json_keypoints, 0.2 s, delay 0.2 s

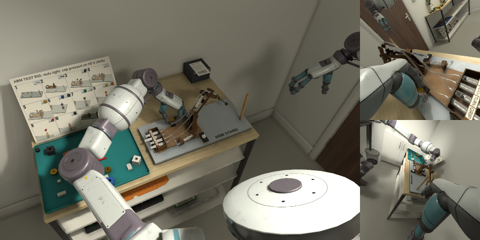R 805 -449 222, 0 1 -100, 9 100 1, 119, tips 21 -14 152, 30 130 154, 6 130 155. L 820 160 60, 1 -1 -100, 12 99 -1, 19, tips 28 -36 153, 33 -74 153, 9 -76 153. Base. Camera -36 240 1015, 66 -9 -75, -10 -99 4
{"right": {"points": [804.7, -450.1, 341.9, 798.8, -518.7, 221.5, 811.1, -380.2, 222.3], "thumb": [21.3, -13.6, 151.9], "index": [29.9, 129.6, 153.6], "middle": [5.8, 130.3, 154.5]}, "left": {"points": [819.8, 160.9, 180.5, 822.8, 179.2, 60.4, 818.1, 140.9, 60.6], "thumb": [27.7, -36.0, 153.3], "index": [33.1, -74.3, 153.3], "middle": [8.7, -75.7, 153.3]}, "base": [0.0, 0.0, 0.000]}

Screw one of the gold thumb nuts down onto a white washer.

{"right": {"points": [804.4, -450.1, 342.2, 798.4, -518.6, 221.8, 810.8, -380.1, 222.7], "thumb": [21.2, -13.5, 151.9], "index": [30.0, 129.5, 153.6], "middle": [5.7, 130.2, 154.5]}, "left": {"points": [820.6, 158.6, 180.5, 811.0, 177.2, 60.5, 830.7, 140.2, 60.5], "thumb": [26.2, -35.1, 152.6], "index": [32.5, -77.4, 153.1], "middle": [8.7, -79.7, 153.7]}, "base": [-0.1, 0.0, 0.000]}
